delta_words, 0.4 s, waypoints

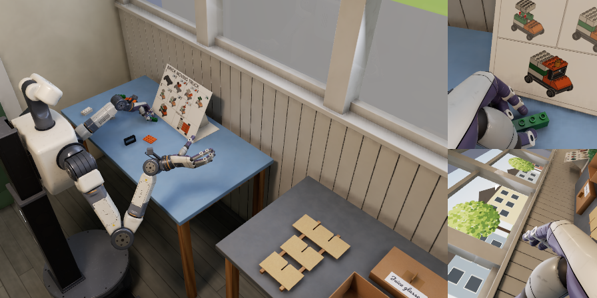R -106 1043 1262, 70 -36 62, 66 -1 -75, 96, tips 15 -12 123, 21 106 124, 4 106 125, -13 107 122, -28 104 102. L -446 1386 1932, 58 80 -16, -27 0 -96, 12, tips 15 -27 124, 16 -64 126, 7 -44 74, -10 -40 66, -21 -39 60. Base. Camera 1410, -1 65 76, 100 2 0

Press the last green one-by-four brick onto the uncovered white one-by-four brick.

R up 1 away 1 L down 4 tipaway 0 close 11t500494500i501510500m499501499r500500500l500500499 B500500500
